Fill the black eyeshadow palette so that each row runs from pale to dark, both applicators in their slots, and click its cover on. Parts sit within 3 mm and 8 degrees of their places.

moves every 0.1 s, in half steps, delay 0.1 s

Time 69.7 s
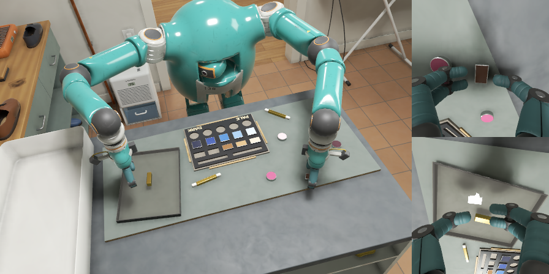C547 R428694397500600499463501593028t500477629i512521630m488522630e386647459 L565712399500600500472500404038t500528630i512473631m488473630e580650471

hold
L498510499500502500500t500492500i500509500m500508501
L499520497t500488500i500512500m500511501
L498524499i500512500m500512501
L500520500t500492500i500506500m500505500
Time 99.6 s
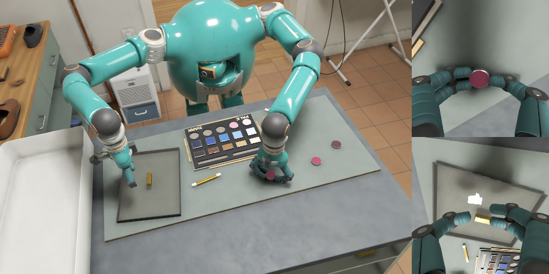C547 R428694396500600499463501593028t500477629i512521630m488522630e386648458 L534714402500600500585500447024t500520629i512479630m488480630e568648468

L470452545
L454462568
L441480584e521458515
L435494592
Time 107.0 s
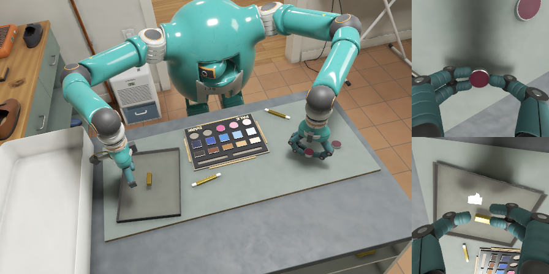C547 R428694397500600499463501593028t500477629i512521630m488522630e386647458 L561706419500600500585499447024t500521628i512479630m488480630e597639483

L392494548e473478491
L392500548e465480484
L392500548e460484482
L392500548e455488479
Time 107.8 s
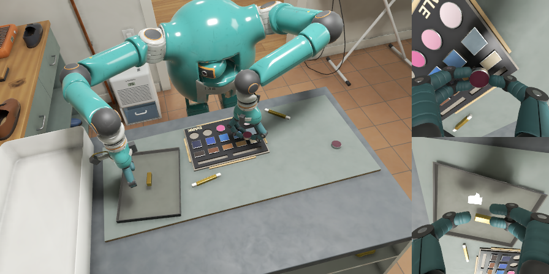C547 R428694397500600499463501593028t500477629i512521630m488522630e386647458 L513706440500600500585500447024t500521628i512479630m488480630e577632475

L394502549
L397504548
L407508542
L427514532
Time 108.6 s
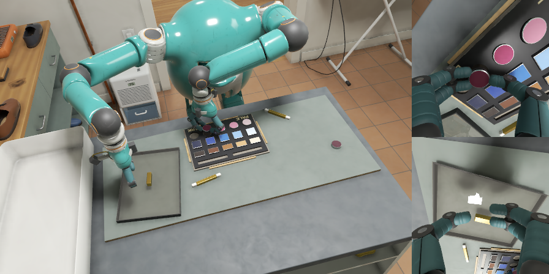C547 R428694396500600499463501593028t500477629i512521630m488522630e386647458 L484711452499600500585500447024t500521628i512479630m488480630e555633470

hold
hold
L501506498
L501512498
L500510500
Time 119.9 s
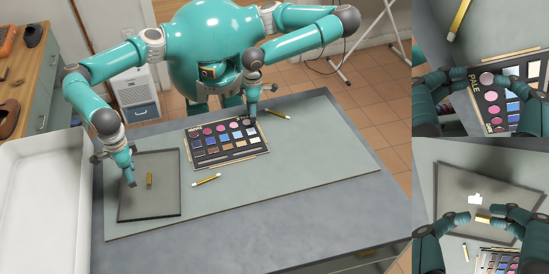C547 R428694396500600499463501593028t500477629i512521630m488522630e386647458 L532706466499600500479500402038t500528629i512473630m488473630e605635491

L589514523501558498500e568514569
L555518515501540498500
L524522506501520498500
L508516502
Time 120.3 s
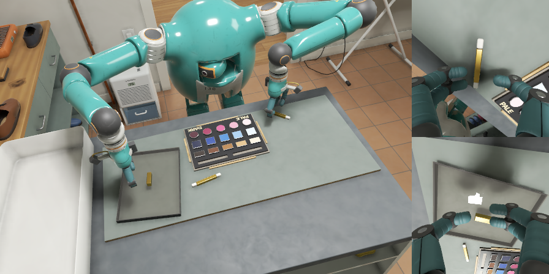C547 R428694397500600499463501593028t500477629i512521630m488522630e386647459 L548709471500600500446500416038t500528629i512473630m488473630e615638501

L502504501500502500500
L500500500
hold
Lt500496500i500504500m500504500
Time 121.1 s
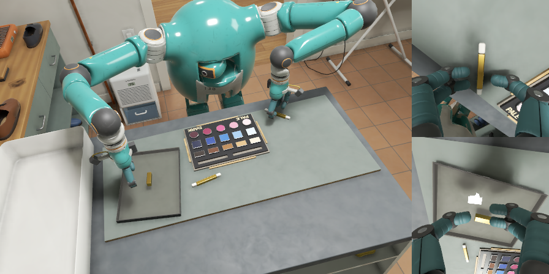C547 R428694397500600499463501593028t500477629i512521630m488522630e386647458 L548711471500600500444500417029t500524629i512478630m488478630e615639501

L500504500t500498500i500505500m500505500
L501510498t500497500i500505500m500505500
L500516500t500496500i500505500m500505500
L500520500t500496500i500505500m500505500
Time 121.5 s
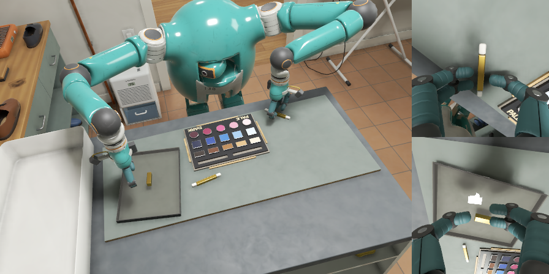C547 R428694396500600499463501593028t500477629i512521630m488522630e386647458 L548713471500600500444500417020t500521629i512484630m488484630e615640501

L500514500t500496500i500505500m500505500
L500506500t500496500i500505500m500505500
Lt500496500i500505500m500505500
Lt500496500i500505500m500505500
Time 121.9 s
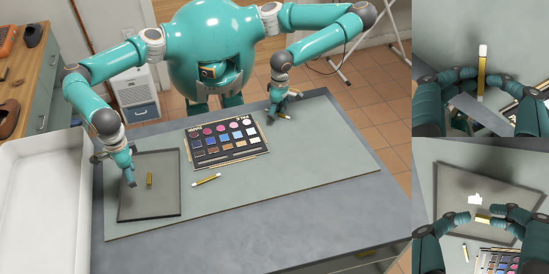C547 R428694397500600499463501593028t500477629i512521630m488522630e386647458 L548715471500600500444500417009t500516630i512490630m488490631e615641501

Lt500501500i500505500m500505500
Lt500499498i500500499m500501499
Lt500497497i500501498m500501498
Lt500493497i500502498m500502498
Lt500495498
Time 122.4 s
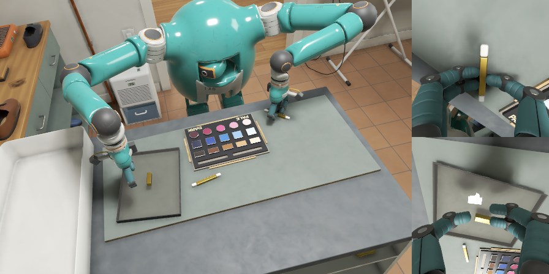C547 R428694396500600499463501593028t500477629i512521630m488522630e386647458 L548715471500600500444500417008t500516629i512491630m488491630e615641501

Lt500495498i500504498m500504498
L500498500
L498486499
L496470495500496500500
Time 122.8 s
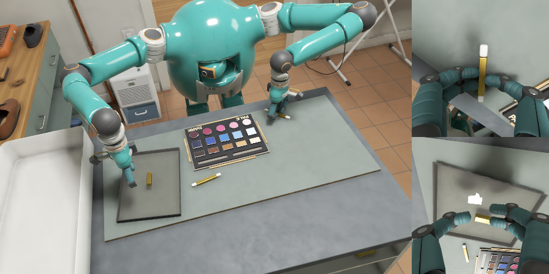C547 R428694396500600499463501593028t500477629i512521630m488522630e386647458 L548713471500600500444500417007t500515629i512491630m488491630e615640501

L484458478500484500500
L468458457500474500500
L449470433500464500500
L438484419500456500500e429490432
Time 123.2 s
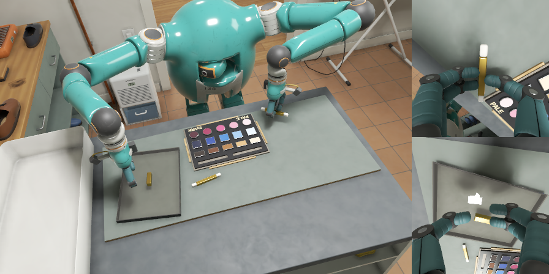C547 R428694397500600499463501593028t500477629i512521630m488522630e386647458 L542705462500600500460500408007t500515629i512491630m488491630e608637494

L433494412500454500500e424492434
L432498409500454500500
L434502410500454500500
L436502413497456501500
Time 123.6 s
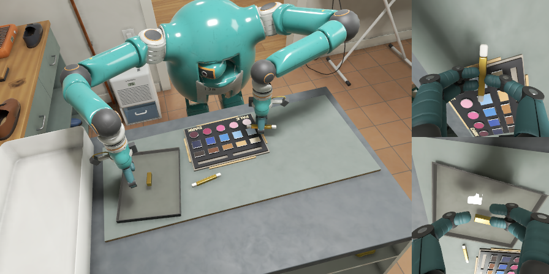C547 R427694396500600499463501593028t500477629i512521630m488522630e386648458 L528705442500600501494501400007t500515629i512491630m488491630e591637480

L446512425497460501500
L456516441498464499500
L474522464498476499500
L489522483497488501500
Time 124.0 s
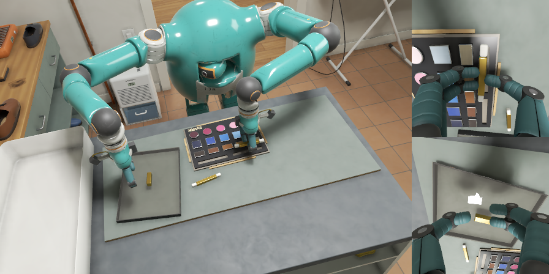C547 R427694396500600499463501593028t500477629i512521630m488522630e386648458 L518708429500600501520501402007t500515629i512491630m488491630e578640472

L498514495
L500504500
hold
hold
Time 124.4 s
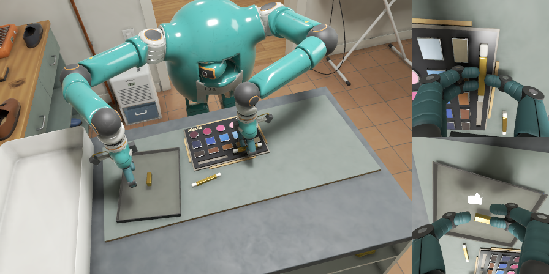C547 R428694397500600499463501593028t500477629i512521630m488522630e386648458 L518710429500600500522500402007t500515629i512491630m488491630e577641472

L500502500498500508500
L498506499497500514500
L498506499498500513500
L500504500
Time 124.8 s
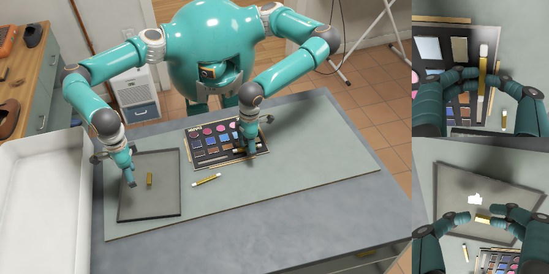C547 R428694397500600499463501593028t500477629i512521630m488522630e386648458 L517711429493600498522500402007t500515629i512491630m488491630e581643473

hold
hold
hold
L500504500499500506500
L500508500497500514500
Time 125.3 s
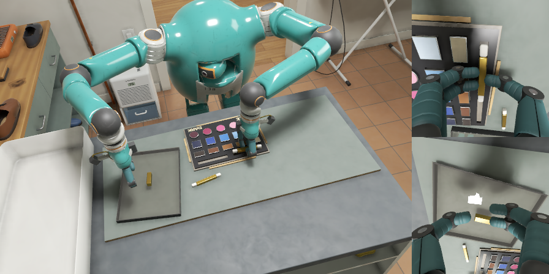C547 R428694397500600499463501593028t500477629i512521630m488522630e386648458 L517711429492600498522500402007t500515629i512491630m488491630e582643473

L503506499
L504502500
hold
hold
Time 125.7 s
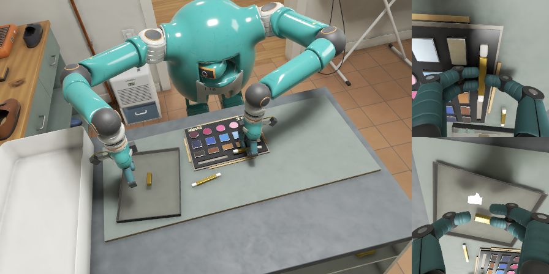C547 R428694397500600499463501593028t500477629i512521630m488522630e386648458 L518712429486599497522500402007t500515629i512491630m488491630e585644474

hold
R506500501t500503500i500498500m500497500 Lt500497499
R513500502t500502500i500499500m500499500 L500498500t500499500i500501500m500501500
R520502501t500502500i500498500m500498500 Lt500501500i500499500m500499500
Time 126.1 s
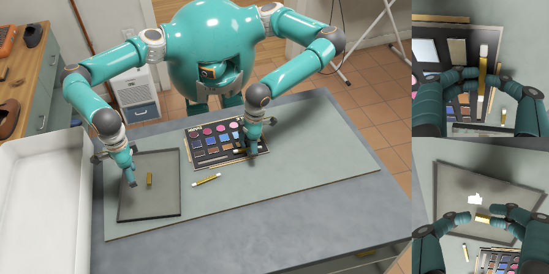C547 R429694397500600499463501593025t500479629i512520630m488520630e387648458 L518712429486599497522500402007t500515629i512491630m488491630e585644474

R526502502 Lt500502500i500498500m500498500
R533502501 Lt500503500i500496500m500496500
R539504502t500501500i500499500m500499500 Lt500503500
R546504503t500503499i500498499m500497499 Li500496500m500495500
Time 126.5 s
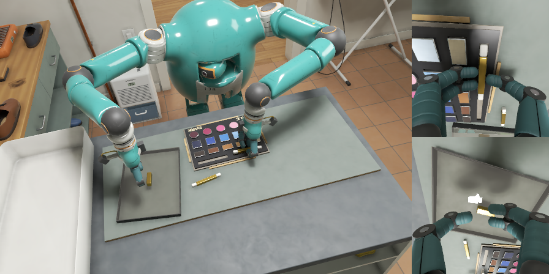C547 R436695397500600499463501593023t500480629i512519630m488520630e390648456 L518712429486599497522500402013t500518629i512487630m488487631e585644474

R552504504t500499500i500500501m500500501 Lt500499500i500497500
R555506506t500500501 L500496500t500499500i500497500
R560508506t500499501m500501501 L500488500
R561506504 L502476501
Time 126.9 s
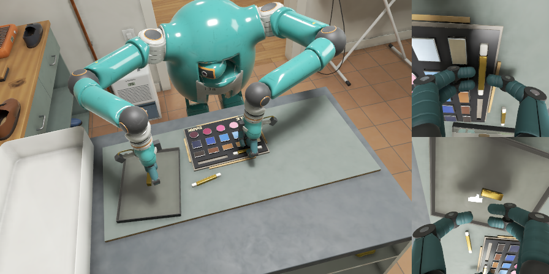C547 R448696398500600499463501593022t500480630i512519631m488519631e396649451 L518710429486599497522500402017t500518629i512484630m488484630e585644474

R561506504 L506466501
R561506504 L521450502501500498500
R560506506 L539440502500500496500
R562506507e541498481 L570448504501500494500e539468529
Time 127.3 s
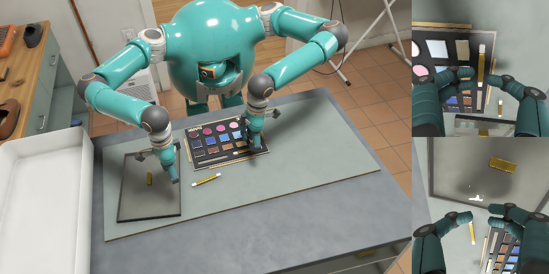C547 R461697400500600499463501593022t500480630i512519631m488519631e404651447 L522700429487599497522500402017t500518629i512483630m488484630e588639477

R561508504e542496483 L597470507503502495500e551478540
R561510504e542502483 L612486506503500495500
R558514505 L614498505502500492500
R552516504 L614500505502500492500
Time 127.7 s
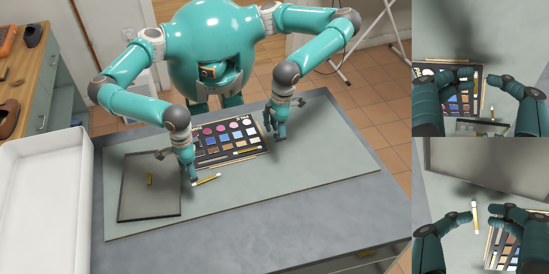C547 R474700401500600499463501593022t500480630i512519631m488519631e413651443 L545696430492600498521500402017t500518629i512483630m488484630e600636486

R546520503 L614500507502500492500
R537524503 L615500507502500492500
R525526504 L610500505501500494500
R513524502 L594500505501500494500
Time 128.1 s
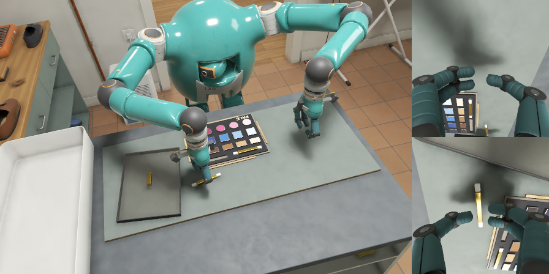C547 R482704401500600499463501593022t500480630i512519631m488519631e419653441 L570696432497600499521500402017t500518629i512483630m488484630e610637496

R506522501500498500500 L578500506501500494500
R503516499 L557500502
R500510500 L533500501501500498500
L513500500
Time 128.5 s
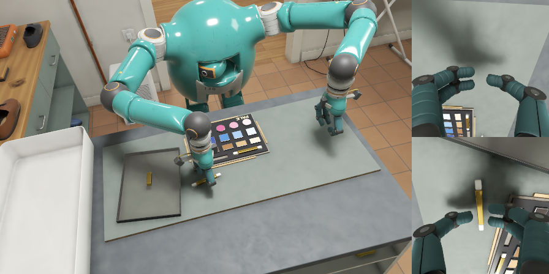C547 R483708402500600499463501593022t500480630i512519631m488519631e420655441 L583696433500600500521500402017t500518629i512483630m488484630e614638500

R500502500
R500500500 L500500500
hold
R500502500t500505500i500495500m500495500
R500516500
R498530499t500505500i500494500m500494500
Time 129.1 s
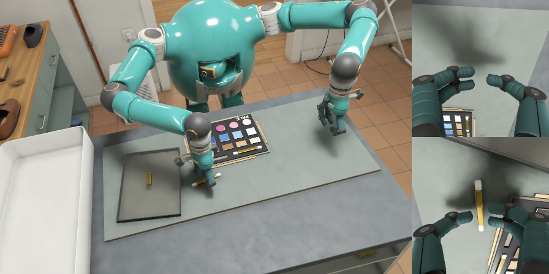C547 R483709401500600499463501593018t500482630i512517631m488517631e420656441 L584696433500600500521500402017t500518629i512483630m488484630e614638501

R498524499500498500500t500503500i500494500m500494500
R500510500t500503500i500494500m500494500
Rt500503500i500494500m500494500
Rt500499499i500499499m500499499
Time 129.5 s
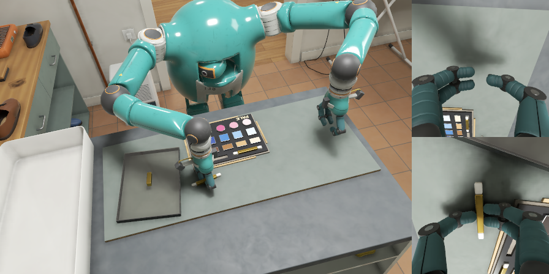C547 R483713401500600499462501592008t500486630i512511632m488511631e419658441 L583696433500600500521500402017t500518629i512483630m488484630e614638501

Rt500501498i500498498m500499498
Rt500504497i500497497m500497497
Rt500505497
Rt500505497i500496498m500496498
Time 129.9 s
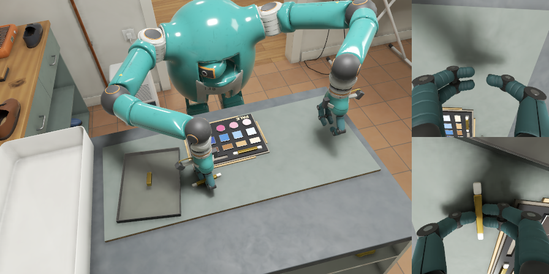C547 R483713401500600499462501592007t500486629i512510630m488510630e419658441 L583696433500600500521500402017t500518629i512483630m488484630e614638501

Rt500505498
hold
R501496498
R500480500
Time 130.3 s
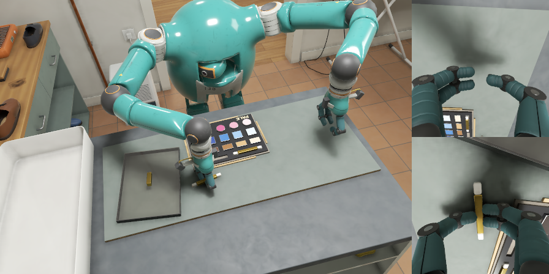C547 R483713401500600499462501592007t500486629i512510630m488510630e420658441 L583696433500600500521500402017t500518629i512483630m488484630e614638501

R503464508500502500500
R511454535500510500500
R519456564500516500500
R523478582500518500500
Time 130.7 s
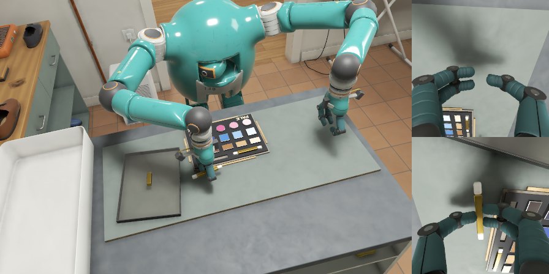C547 R485704409500600498468502595007t500486629i512510630m488510630e418653442 L583696433500600500521500402017t500518629i512483630m488484630e614638500

R523504582500518500500
R514522556503514499500
R505526525503508499500
R503518508
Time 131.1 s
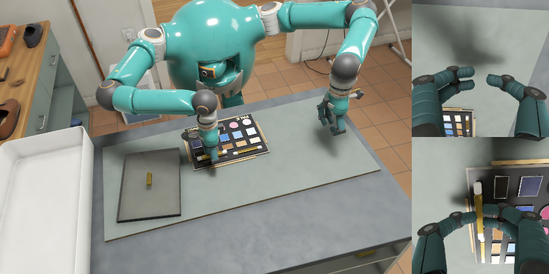C547 R488707421500600499478501597007t500486629i512510630m488510630e416654442 L584696433500600500521500402017t500518629i512483630m488484630e614638501

R502506501
hold
hold
R501504498502500492500
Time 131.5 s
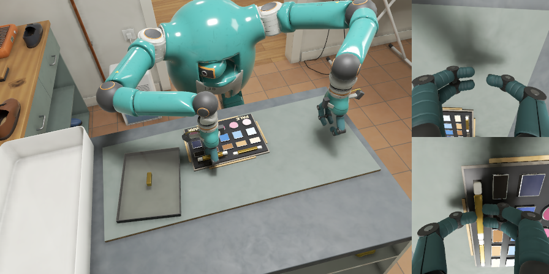C547 R488708421500600499478501598007t500486629i512510630m488510630e417655442 L583696433500600500521500402017t500518629i512483630m488484630e614638501

R503508499504498484500
R501508498
R500506500500500496500
hold
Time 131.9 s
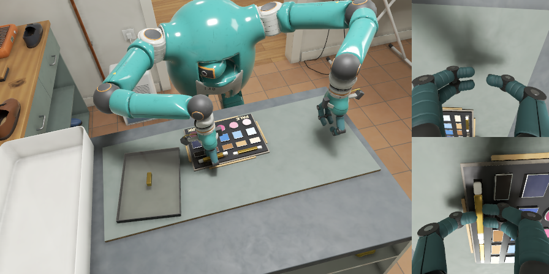C547 R489709421508600501477501597007t500486629i512510630m488510630e413657443 L583696433500600500521500402017t500518629i512483630m488484630e614638500

hold
hold
R500500500502500492500
R500502500503500486500
R496502500503500490500
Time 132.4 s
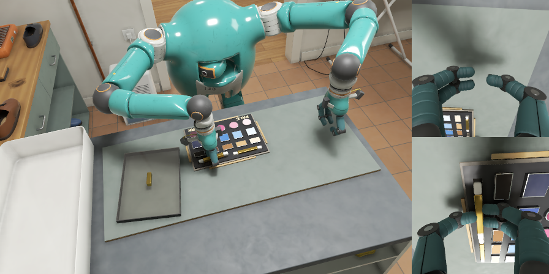C547 R489709421512599501478501597007t500486629i512510630m488510630e411658444 L584696433500600500521500402017t500518629i512483630m488484630e614638501

hold
R498500499
hold
hold
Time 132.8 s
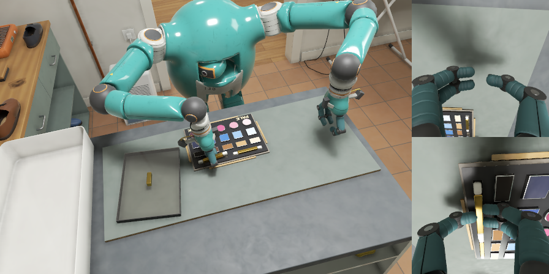C547 R489710421514599502477501597007t500486629i512510630m488510630e410658444 L584696433500600500521500402017t500518629i512483630m488484630e614638501

Rt500503499i500497499m500497499
R500498500t500501500i500499500m500499500
Rt500499500i500501500m500501500
Rt500498500i500502500m500502500
Rt500497499i500503499m500503499
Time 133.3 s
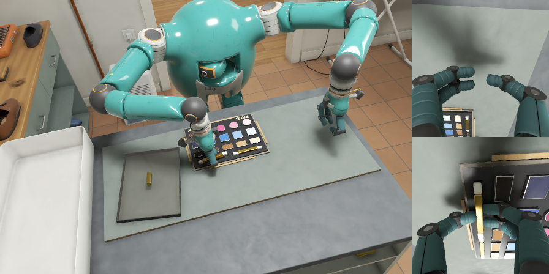C547 R489709421514599502477501597010t500485629i512512631m488512631e410658444 L584696433500600500521500402017t500518629i512483630m488484630e614638501

Rt500496499i500504499m500504499
Rt500493500i500509500m500508500
Rt500495500
R502494501t500497501m500506501
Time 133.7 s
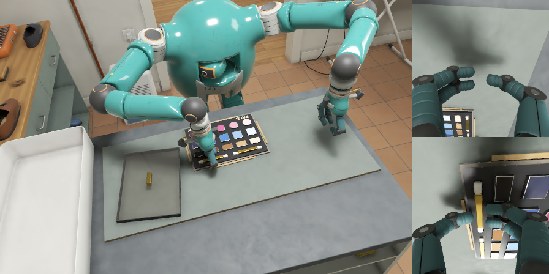C547 R489709421514599502477501597023t500479629i512519631m488518630e410658444 L583696433500600500521500402017t500518629i512483630m488484630e614638501

R500488500i500502500m500503500
R498478499
R490470497500494500500
R468466488496474498500
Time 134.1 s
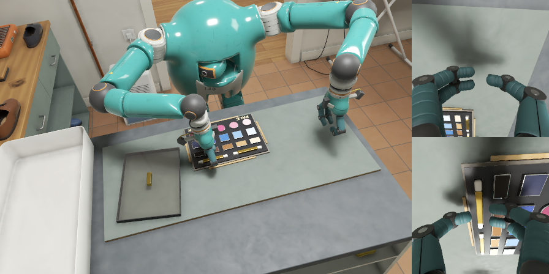C547 R488705421514599502476501597026t500478629i512521631m488521631e409656444 L584696433500600500521500402017t500518629i512483630m488484630e614638501

R441468479494452499500
R416478471493436501500e452484523
R402490463492426503500e448488527
R396496462491420504500
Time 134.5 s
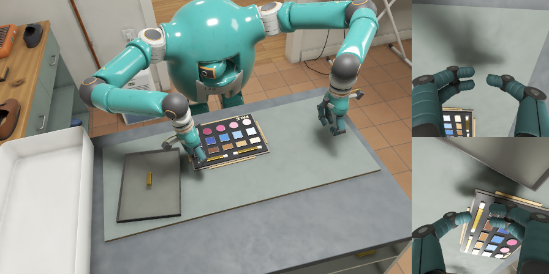C547 R471700415513599503436506577026t500478630i512521631m488521630e399653449 L583696433500600500521500402017t500518629i512483630m488484630e614638500

R394500461492418507500
R396502462491420509500
R399502464491420509500
R414506471491428509500
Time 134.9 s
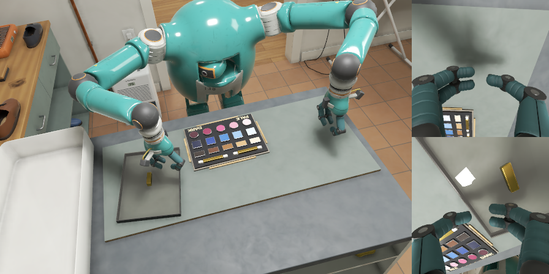C547 R448700406505600502404504527026t500478630i512521631m488521630e390653454 L583696433500600500521500402017t500518629i512483630m488484630e614638501

R431510476494438508500
R458516485495458506500
R481518493496480503500
R494512499499492502500
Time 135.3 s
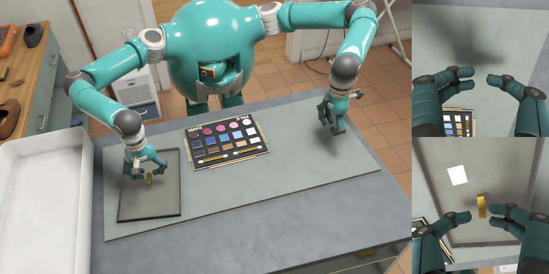C547 R438703403501600499400501495026t500478630i512521631m488521630e387653457 L583696433500600500521500402017t500518629i512483630m488484630e614638501

R498504499
hold
R500500500
R500502500t500505500i500496500m500496500
R500518500500502500500t500506500i500495500m500495500
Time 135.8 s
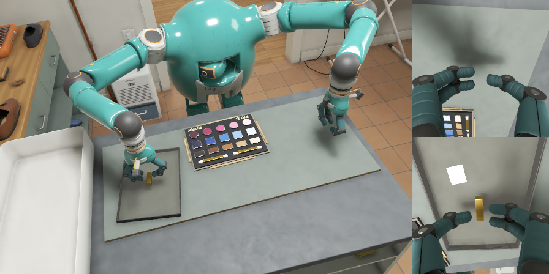C547 R438704402500600499400500493026t500478630i512521631m488521630e387654457 L584696433500600500521500402017t500518629i512483630m488484630e614638501

R501532498i500495500m500495500
R501530498t500503500i500495500m500495500
R501520498t500502500i500495500m500495500
R500510500t500503500i500495500m500495500
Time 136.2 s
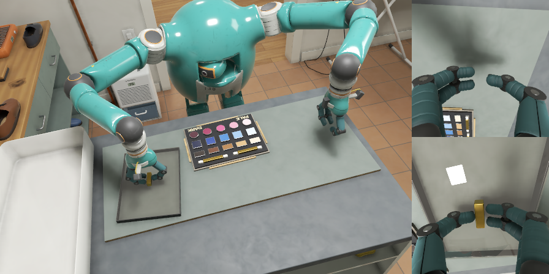C547 R438709402500600499400500494014t500484630i512515631m488515630e387656457 L583696433500600500521500402017t500518629i512483630m488484630e614638500

Rt500498500i500495500m500495500
Rt500500499i500499499m500499499
Rt500506496i500496497m500496497
Rt500511494i500494496m500494496
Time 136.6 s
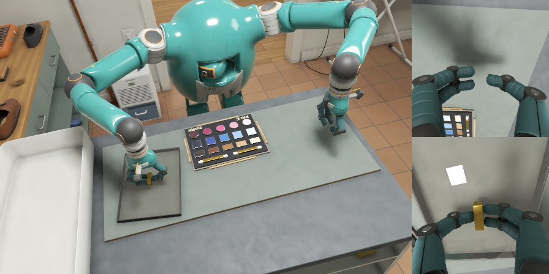C547 R438709402500600499400500494012t500483629i512512630m488512630e387656457 L583696433500600500521500402017t500518629i512483630m488484630e614638500

Rt500512494i500492496m500492496
Rt500511494i500491496
Rm500491497
hold
Rt500511494
R500500500
R500486500500502500500
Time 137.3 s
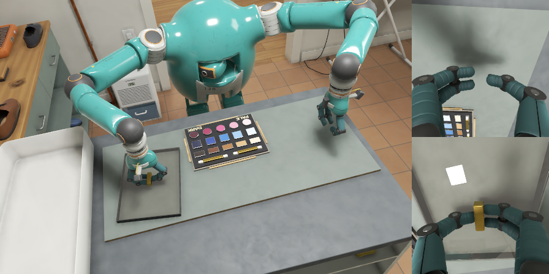C547 R438709402500600499400500494009t500485628i512511630m488511630e387656457 L584696433500600500521500402017t500518629i512483630m488484630e614638500

R505470503500506500500
R528458516498522499500
R554460535500540500500e513480493
R580474550500552500500e524486483
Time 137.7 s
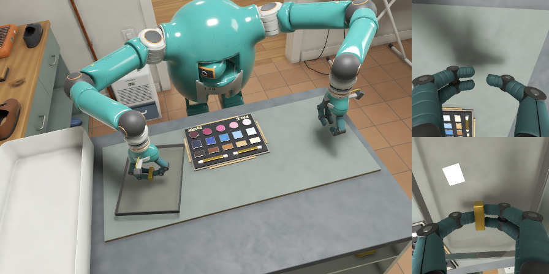C547 R444702406500600499401500511009t500486628i512511630m488511630e388653456 L583696433500600500521500402017t500518629i512483630m488484630e614638500

R595488560500562500500e532494476 Le498492499
R601496565500566500500e541498472
R601498565500566500500e550498469
R603500566501566498500
